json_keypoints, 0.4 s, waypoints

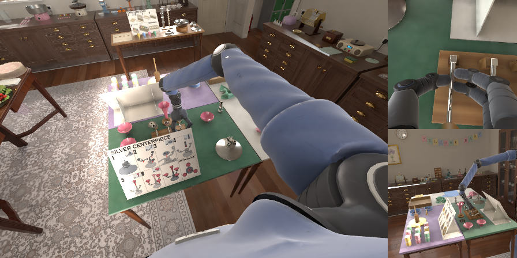R 794 -261 41, -44 3 -90, 7 100 0, 4, tips 0 -14 158, 15 12 160, -15 12 160. Base. Head -24 49. Camera 128 -62 892, 60 -25 -76, -41 -91 -2
{"arm": {"points": [847.7, -264.5, 148.7, 793.6, -272.5, 41.2, 795.3, -248.7, 41.2], "thumb": [0.0, -14.2, 158.3], "index": [15.2, 12.4, 160.2], "middle": [-15.2, 12.0, 159.7]}, "base": [0.0, 0.0, 0.000], "head": [-0.418, 0.855]}

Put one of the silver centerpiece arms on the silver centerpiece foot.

{"arm": {"points": [847.1, -264.8, 148.6, 792.6, -278.5, 41.2, 795.1, -243.3, 41.2], "thumb": [0.0, -20.3, 158.2], "index": [15.2, 19.1, 160.2], "middle": [-15.2, 18.7, 159.7]}}
